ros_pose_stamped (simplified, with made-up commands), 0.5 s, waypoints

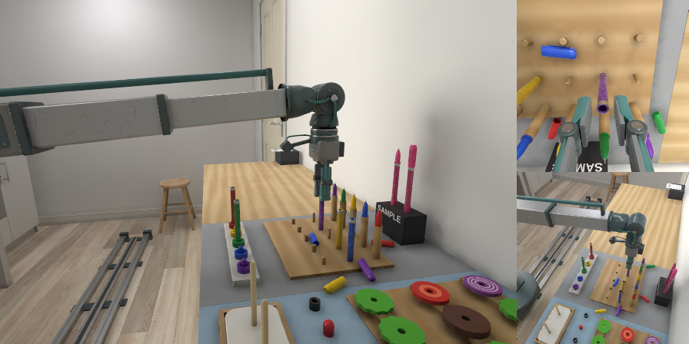R 960 60 928, 0 0 -100, -2 100 0, 24. Base. Camera 701 -599 1141, 15 96 -22, 99 -15 -2
pose: {position: {x: 0.9602, y: 0.0600, z: 0.9277}, orientation: {x: -0.012, y: 1.000, z: 0.001, w: 0.001}}
gripper: {position: 0.0236}
base: {forward: 0.0000, left: 0.0000, turn_left: 0.000}

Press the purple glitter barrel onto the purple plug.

pose: {position: {x: 0.9603, y: 0.0599, z: 0.9032}, orientation: {x: -0.012, y: 1.000, z: 0.001, w: 0.001}}
